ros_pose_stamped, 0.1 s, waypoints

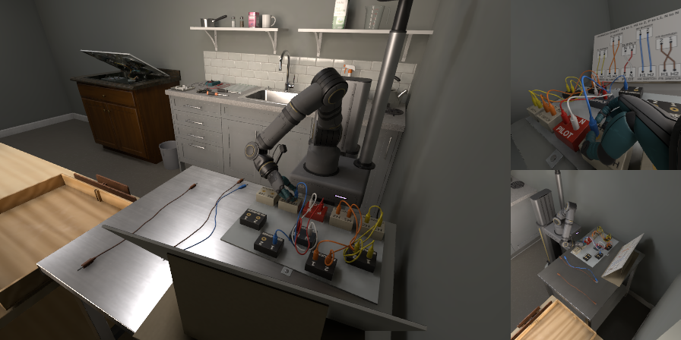R 371 2 152, -21 80 -56, 97 25 0, 9, tips 15 24 90, 15 55 91, 5 37 62. Base. Camera 1025 187 621, -78 -40 -49, -47 88 1
pose: {position: {x: 0.3708, y: 0.0024, z: 0.1518}, orientation: {x: -0.539, y: -0.700, z: -0.287, w: 0.369}}
gripper: {position: 0.0089}
thumb: {thumb_x: 0.0149, thumb_y: 0.0243, thumb_z: 0.0905}
index: {index_x: 0.0149, index_y: 0.0547, index_z: 0.0914}
middle: {middle_x: 0.0053, middle_y: 0.0370, middle_z: 0.0621}
base: {forward: 0.0000, left: 0.0000, turn_left: 0.000}

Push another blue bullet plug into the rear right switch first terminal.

pose: {position: {x: 0.3707, y: 0.0015, z: 0.1515}, orientation: {x: -0.537, y: -0.699, z: -0.288, w: 0.375}}
gripper: {position: 0.0041}
thumb: {thumb_x: 0.0149, thumb_y: 0.0293, thumb_z: 0.0905}
index: {index_x: 0.0149, index_y: 0.0497, index_z: 0.0914}
middle: {middle_x: 0.0054, middle_y: 0.0368, middle_z: 0.0617}
base: {forward: 0.0000, left: 0.0011, turn_left: 0.000}
